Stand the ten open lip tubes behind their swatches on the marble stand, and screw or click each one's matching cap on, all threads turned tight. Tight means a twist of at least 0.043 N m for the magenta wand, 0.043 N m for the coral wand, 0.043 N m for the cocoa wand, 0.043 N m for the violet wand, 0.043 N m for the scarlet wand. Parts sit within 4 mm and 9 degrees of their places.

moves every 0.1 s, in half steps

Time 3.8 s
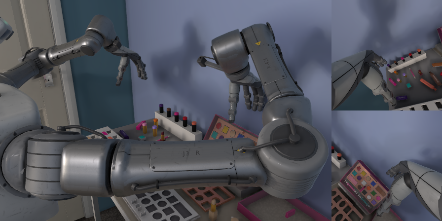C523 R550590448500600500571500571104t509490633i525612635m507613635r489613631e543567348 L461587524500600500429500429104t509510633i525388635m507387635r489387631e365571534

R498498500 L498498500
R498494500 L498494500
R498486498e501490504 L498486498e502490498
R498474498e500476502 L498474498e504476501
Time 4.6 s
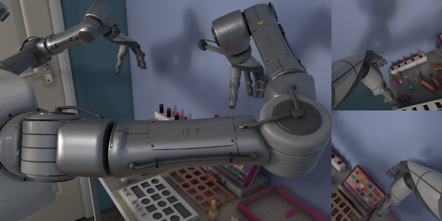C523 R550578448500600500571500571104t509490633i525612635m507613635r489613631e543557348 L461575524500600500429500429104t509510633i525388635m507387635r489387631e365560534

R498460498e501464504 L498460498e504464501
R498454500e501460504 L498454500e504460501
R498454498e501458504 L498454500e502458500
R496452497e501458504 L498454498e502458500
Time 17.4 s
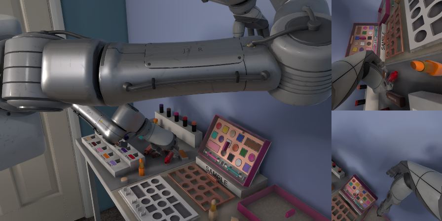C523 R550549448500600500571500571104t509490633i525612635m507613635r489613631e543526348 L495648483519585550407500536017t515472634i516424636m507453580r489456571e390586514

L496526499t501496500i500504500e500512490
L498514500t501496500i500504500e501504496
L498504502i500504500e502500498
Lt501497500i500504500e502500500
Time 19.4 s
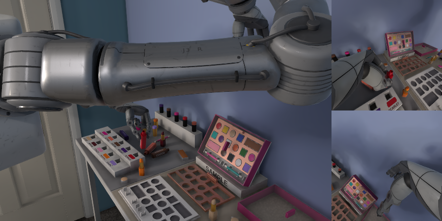C523 R550549448500600500571500571104t509490633i525612635m507613635r489613631e543526348 L473626482523580445407501463004t516464634i517434635m507452571r489455562e350586517

L451510500444462472500t502479492m500500497r500499498
L464510499460472478500t502479492m500499498r500499499
L478510498475482485500t502479492
L490510498489490492500t502479492m500499499
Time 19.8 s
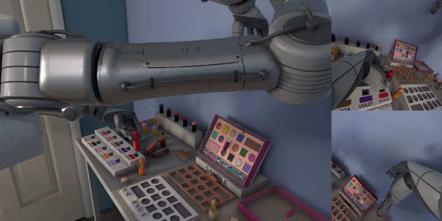C523 R550549448500600500571500571104t509490633i525612635m507613635r489613631e543526348 L465627482548553431418500443004t516463634i517434635m507451568r489454560e332597503

L496508497t502479492
Lt502479492
Lt502479492
Lt502479492
Lt502479493
Lt502479493
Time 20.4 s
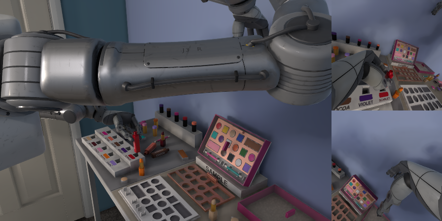C523 R550549448500600500571500571104t509490633i525612635m507613635r489613631e543526348 L465628482549553431418500442005t516463634i517434635m507451567r489454560e331599501

Lt502479492
L500498498t502479492
Lt502479492
Lt502479492
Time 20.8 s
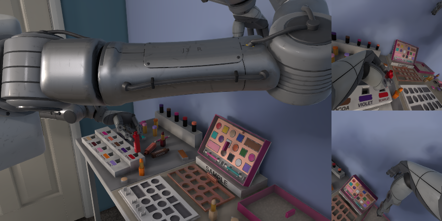C523 R550549448500600500571500571104t509490633i525612635m507613635r489613631e543526348 L466628482549553431418500442005t516463634i517434635m507451567r489454560e331599501

L498500498t502479492
Lt502479492
Lt502479492
L498500498504500501500t502479492
L497504495511498504500t502479492
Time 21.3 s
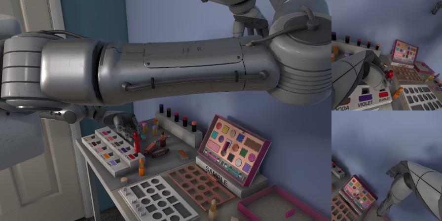C523 R550549448500600500571500571104t509490633i525612635m507613635r489613631e543526348 L466628481549554432418501442005t516463634i517434635m507451567r489454560e332600501

L495508495513498505500t502479492
L495514495510500502500t502479492
L498518498t502479493
L498522498t502479493
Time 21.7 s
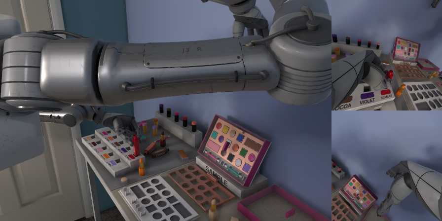C523 R550549448500600500571500571104t509490633i525612635m507613635r489613631e543526348 L465631481548560436419503442005t516463634i517434635m507451567r489454560e332602498

L498522500t502479492
L498522500t502478492
L498516500t502478492
Lt502479492
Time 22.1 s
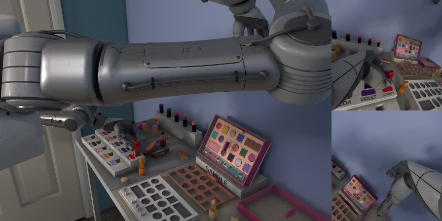C523 R550549448500600500571500571104t509490633i525612635m507613635r489613631e543526348 L465636481548560436419503442005t516463634i517434635m507451567r489454560e332603497

L498500498t502479492
Lt502479492
Lt502479492
L498502500500498500500t501489497i502511497
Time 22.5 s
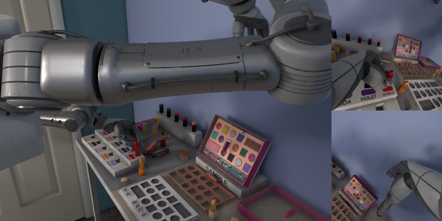C523 R550549448500600500571500571104t509490633i525612635m507613635r489613631e543526348 L465636481548560436419503442005t516463634i517434635m507451567r489454560e332604497

L498506500t500501500i500501500
L498504498500498500500i500499500
L498500498
Lt500500499i500499500
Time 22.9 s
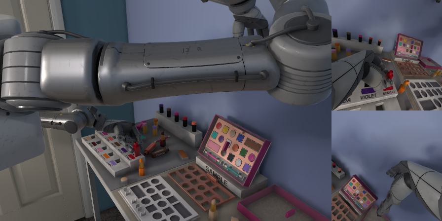C523 R550549448500600500571500571104t509490633i525612635m507613635r489613631e543526348 L465637481549560436419503441008t516466634i517432636m507451567r489454560e332605495

Lt500501500
Lt499505500i499496500m500500501
Lt499509500i500492499m500500502r500502505
Lm500502508r500503507
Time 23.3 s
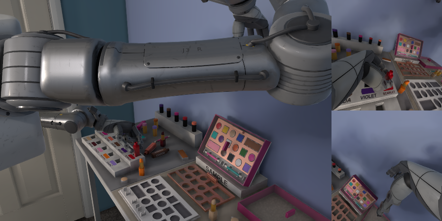C523 R550549448500600500571500571104t509490633i525612635m507613635r489613631e543526348 L465637481549560436419503441014t515470634i516429636m507451568r489454561e332605495

Lt499505500i500495500m500503507r500502508
L498488500m500502508r500501506
L498470500500502500500m499500506r500500504
L504450503504508501500m500500502
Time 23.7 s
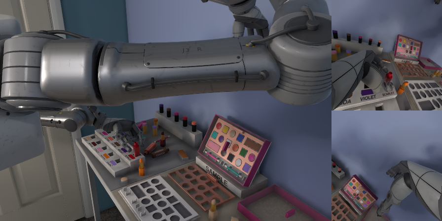C523 R550549448500600500571500571104t509490633i525612635m507613635r489613631e543526348 L465636481549560436419503441020t514475634i516423636m507454577r489457569e331604496

L513434507507520504500m500499502
L524440511514536509500r500500501
L533464517522550513500m500499502
L538482524526558511500
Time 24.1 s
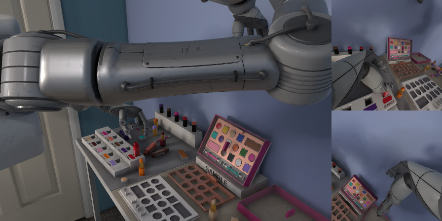C523 R550549448500600500571500571104t509490633i525612635m507613635r489613631e543526348 L469624482533567433409504458021t514475634i516423636m507453579r489456571e344583518

L537488528527558509500
L538492526529558506500
L538494522532562502500
L541498519533568499500
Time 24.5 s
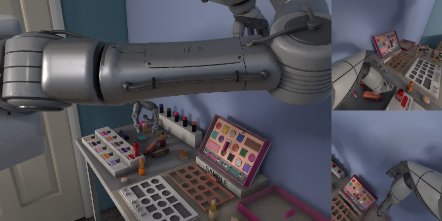C523 R550549448500600500571500571104t509490633i525612635m507613635r489613631e543526348 L476624488501581442400503502021t514475634i516423636m507453580r489457571e369559531

L543504519534574495500
L543512519535576489500
L543524519534576484500
L537542518528570481500
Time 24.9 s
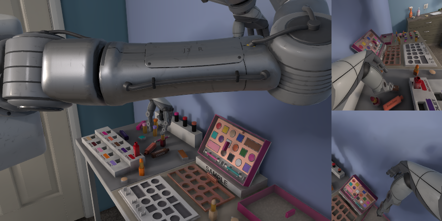C523 R550549448500600500571500571104t509490633i525612635m507613635r489613631e543526348 L486628494481594473420501560021t514475634i516423636m507453580r489456571e392560526

L529562516522560480500
L518566512517542485500
L507552506510522492500
L500532502
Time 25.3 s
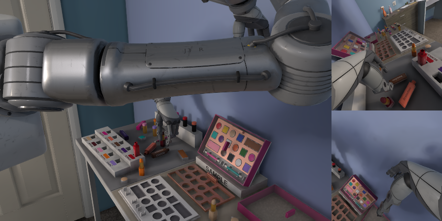C523 R551549448500600500571500571104t509490633i525612635m507613635r489613631e543526348 L491641498485598489444500583021t514475634i516423636m507453580r489456571e404567519

L498516500
hold
L498500500
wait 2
L496498499
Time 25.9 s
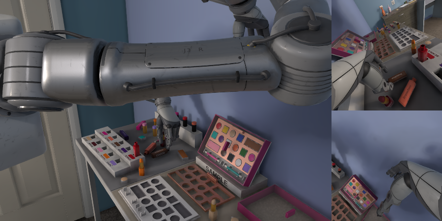C523 R550549448500600500571500571104t509490633i525612635m507613635r489613631e543526348 L491643498486598490444500583021t514475634i516423636m507453580r489456571e404568518

hold
hold
L494498501
hold
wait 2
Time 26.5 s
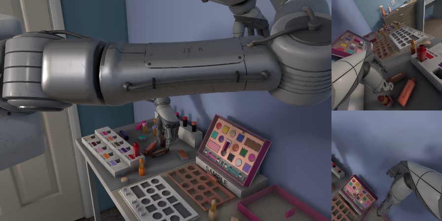C523 R550549448500600500571500571104t509490633i525612635m507613635r489613631e543526348 L491643498486598490444500583021t514475634i516423636m507453580r489456571e404568518

L496514499t500497500i500504500e512504492
L496530499t501496500i500506500
L496532497t501496500i500506500
L496526497t500496500i500506500
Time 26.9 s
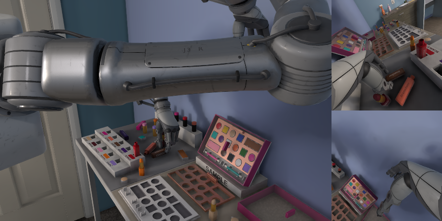C523 R550549448500600500571500571104t509490633i525612635m507613635r489613631e543526348 L491648498485598490444500583016t515472634i516427636m507453580r489456571e405570516

L496514499t500497500i500506500
Lt500497501i500506500
Lt501497500i501506500
Lt501496500i501506500
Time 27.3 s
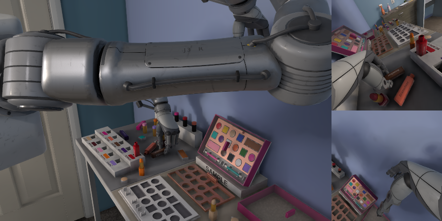C523 R550549448500600500571500571104t509490633i525612635m507613635r489613631e543526348 L491651498486598490444500583009t515468635i517434636m507453580r489456571e405572516

Lt500498499i500502499
L498496500t501491498i501509497m500500499r500500499
L498484500t502483495i503516494m500500496r500500497
L496466499500500498500t502477492i504522491
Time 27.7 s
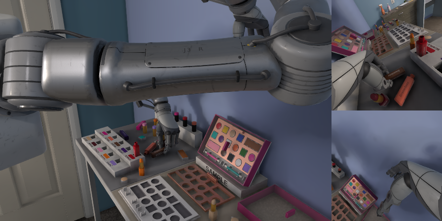C523 R551549448500600500571500571104t509490633i525612635m507613635r489613631e543526348 L491649498486598490444500583006t516467634i517437636m507453579r489456570e405571516

L487438502506500493500t502478493r500500497
L477418501509500486500t502478493m500500497r500500497e450454543
L463420503518500473500t502479493m500500497r500500497e419456549
L447438501526500462500t502478493m500500497r500500497e389468545
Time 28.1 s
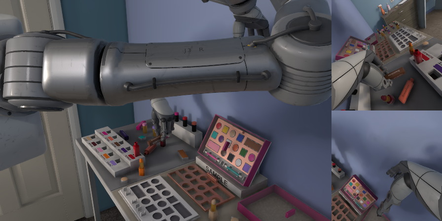C523 R551549448500600500571500571104t509490633i525612635m507613635r489613631e543526348 L487635498497600499444499583005t516466634i517437635m507452575r489456566e392562525

L434458501532498453500t502478493m500500497r500499497e367486534
L428472502533500448500t502478493m500500497r500499497e358510516
L429484500534500446500t502479493m500500497r500499497
L433492499535500448500t502479493m500500497r500499497
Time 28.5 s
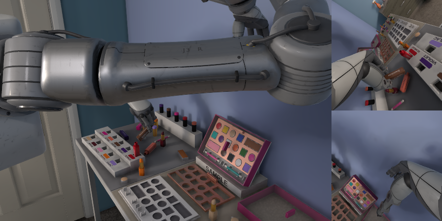C523 R550549448500600500571500571104t509490633i525612635m507613635r489613631e543526348 L475627500533591523443500582005t516466634i517437635m507452571r489455563e362564529

L433500499535500448500t502479493m500500497
L433504501536500444500t502479493m500499497r500499499
L430506502538500442500t502479493r500499499
L430510502540500443500t502479493
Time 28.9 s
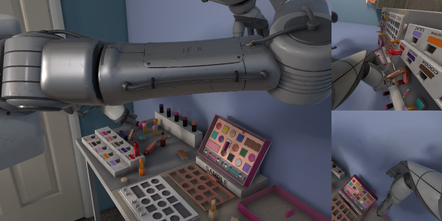C523 R550549448500600500571500571104t509490633i525612635m507613635r489613631e543526348 L462626501565563543443501582006t516466634i517437635m507451568r489454560e331582515

L432514504540498445500t502479493
L436516505539496449500t502479493
L450518504530496461500t502479493
L469516504519498475500t502479493
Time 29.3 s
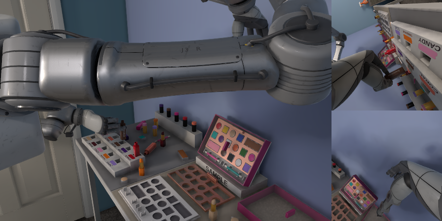C523 R550549448500600500571500571104t509490633i525612635m507613635r489613631e543526348 L450626502580524555443501582006t516466634i517437635m507451568r489454560e311600486

L485512503511498488500t502479493
L496510501t502479493
Lt502479493
Lt502479493
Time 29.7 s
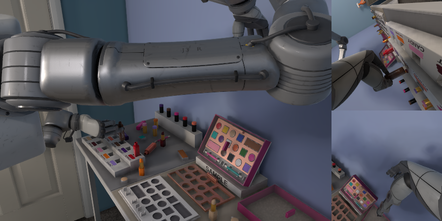C523 R550549448500600500571500571104t509490633i525612635m507613635r489613631e543527348 L448628503581517557443500582006t516466634i517437635m507451568r489454560e310603480

Lt502479493
Lt502479493
Lt502479493
Lt502479493
L500500498t502479493
Lt502479493
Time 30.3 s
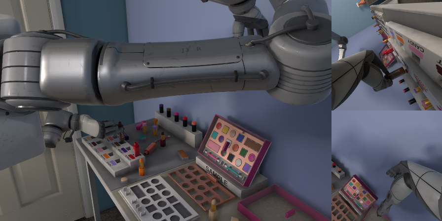C523 R550549448500600500571500571104t509490633i525612635m507613635r489613631e543526348 L448628503580517557442500582006t516466634i517437635m507451568r489454560e310604480

Lt502479493
Lt502479493
Lt502479493
Lt502478493
L500500498498502502500t502478493
L500504498497504504500t502479493
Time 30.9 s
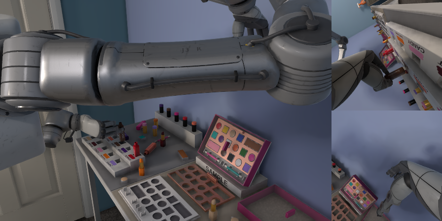C523 R550549448500600500571500571104t509490633i525612635m507613635r489613631e543526348 L448628503581518556443500582006t516466634i517437635m507451568r489454560e310603481

L498508498497504504500t502479493
L498512500498504502500t502479493
L498516498t502479493
L498522498t502479493
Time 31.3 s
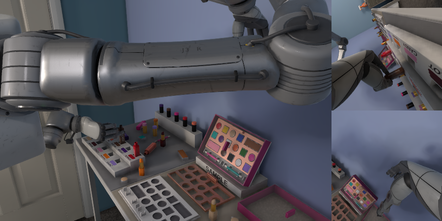C523 R550549448500600500571500571104t509490633i525612635m507613635r489613631e543526348 L449632502582520554445501584006t516466634i517437635m507451568r489454560e310602483

L498524498t502479493
L498522500t502479493
L498516500t502479493
Lt502479493
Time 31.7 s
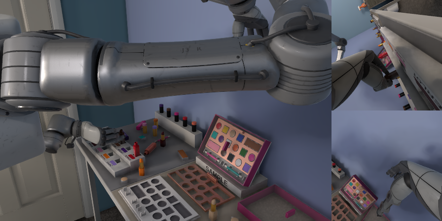C523 R550549448500600500571500571104t509490633i525612635m507613635r489613631e543526348 L449636502582520554445501584006t516466634i517437635m507451568r489454560e311604481

Lt502478493
Lt502478493
Lt502479493
L498502500t501489497i502511497
L498506498500498500500t500500499i500501500
L498506498t500501500i500499500
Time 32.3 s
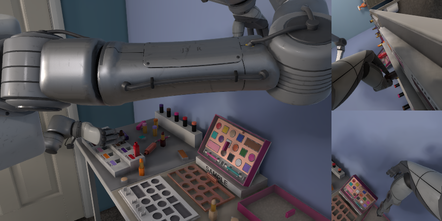C523 R550549448500600500571500571104t509490633i525612635m507613635r489613631e543526348 L448637502582520554445501583007t516467634i517436636m507451568r489454560e311605480

L498502500500498500500
L500500500t500500501i500499499
Lt500501500
Lt499504500i499495500m500500501r500500501
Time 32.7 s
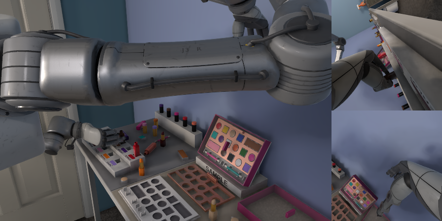C523 R550549448500600500571500571104t509490633i525612635m507613635r489613631e543526348 L449638502581520555444501583010t515469635i517435635m507451568r489454560e312605479

Lt499508499i499490500m500500502r500502505
Li499490500m500502508r500503507
Lt500504500m500501505r500503507
L498488500t500500501m499502508r500501506
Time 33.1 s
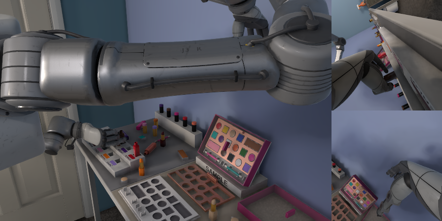C523 R550549448500600500571500571104t509490633i525612635m507613635r489613631e543526348 L449638502581520555444501583021t514476634i516424635m507453574r489457567e312605479

L498470500500502500500t500499500m499500503r500500504
L502450498497500504500
L511432496492494511500m500500502r500500502
L526436493483486521500
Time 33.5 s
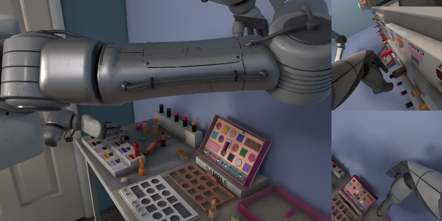C523 R550549448500600500571500571104t509490633i525612635m507613635r489613631e543526348 L449630502580523555443501582020t514475634i516423635m507453576r489457570e311601485

L545456489475476532500e561500553
L558478487465470540500m500499502e598520551
L564492486459466543500e624524552
L568506487452464543500m500499502e644522546
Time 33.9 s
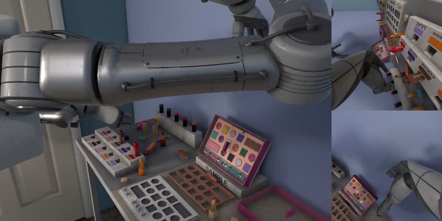C523 R550549448500600500571500571104t509490633i525612635m507613635r489613631e543527348 L459624501560553560429501570020t514475634i516423635m507454579r489457572e330603496

L570520488447462542500
L563542490448464536500
L548566493458472526500
L529568496474482515500
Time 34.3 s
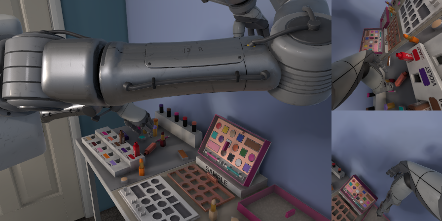C523 R551549448500600500571500571104t509490633i525612635m507613635r489613631e543526348 L472632498525586544412501548021t514475634i516423635m507453580r489457572e356608498

L509550498489492506500
L498530500
L496516501
L498508502
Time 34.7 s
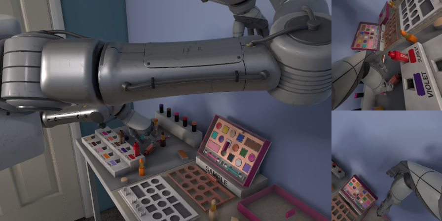C523 R550549448500600500571500571104t509490633i525612635m507613635r489613631e543526348 L475643497518591538410500543021t514475634i516423635m507453580r489457572e358610496

L500502500500500500500
hold
hold
hold
hold
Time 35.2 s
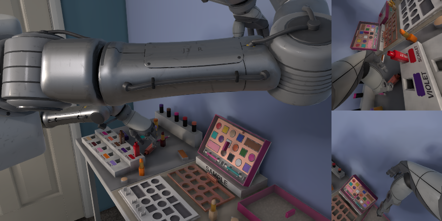C523 R550549448500600500571500571104t509490633i525612635m507613635r489613631e543526348 L475643497518591538410500543021t514475634i516423635m507453580r489457572e358610496

L496498499
L496498501
hold
hold
hold
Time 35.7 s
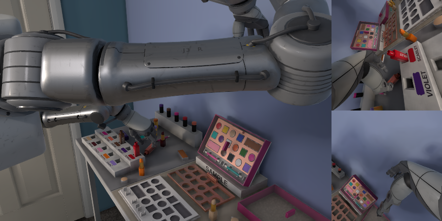C523 R550549448500600500571500571104t509490633i525612635m507613635r489613631e543526348 L475643498518591538410500543021t514475634i516423635m507453580r489457572e358610496

L498514500500502500500t500497500i500503500
L496530501500504500500t501496500i500504500
L496532501i500505500
L498526500t501496500i500505500
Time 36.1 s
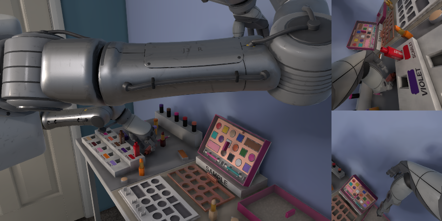C523 R550549448500600500571500571104t509490633i525612635m507613635r489613631e543526348 L474648498519591538410500545016t515472634i516426635m507453580r489457572e357611495

L498516498i500505500
Lt500497500i500505500
Lt500497500i500505500
Lt500497500i500505500
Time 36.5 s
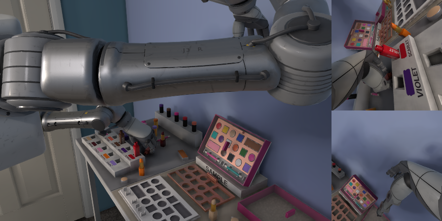C523 R550549448500600500571500571104t509490633i525612635m507613635r489613631e543526348 L475651498519591538410500545010t515468634i516432635m507453580r489457572e357612494

Lt501497500i501505500
L498496500t500496500
L498482500t500494499i501507498m500500499r500500499
L496462501498500500500t501486496i502514495m500500496r500500497
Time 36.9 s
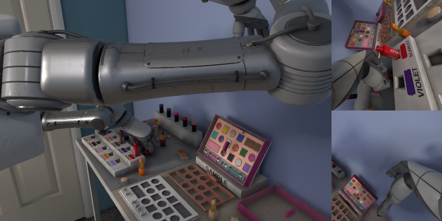C523 R550549448500600500571500571104t509490633i525612635m507613635r489613631e543526348 L475649498519591538410500545007t516467635i517435636m507453580r489457571e357611495

L491430504491494504500t502479492i503521491
L483404511480484508500t502479492m500500497r500500497
L468406526458470514500t502478493i504521492m500500497r500500497
L456426538437456520500t502478493m500500497r500500497
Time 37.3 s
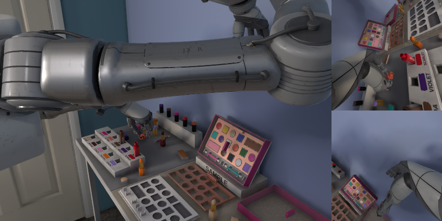C523 R550549448500600500571500571104t509490633i525612635m507613635r489613631e543526348 L471632500510597524406501533005t516466634i517437635m507453576r489457568e358605502

L447450542427450518500t502478493m500500497r500500497
L442468543422448511500t502479493m500500497r500499497e465496501
L438484545422448502500t502479493m500500497r500499497e447510481
L436494544424448495500t502479493m500500497r500499497e437518469
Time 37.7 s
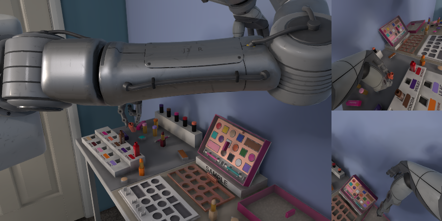C523 R550549448500600500571500571104t509490633i525612635m507613635r489613631e543526348 L458625507503595469400501495005t516465634i519436636m507452572r489456564e350603503

L434500542425450487500t502479493m500500497r500499497e430526453
L433504537426450481500t503479493m500500497e431534437
L436508534433452476500t503479493m500499498r500499499
L443510529442456474500
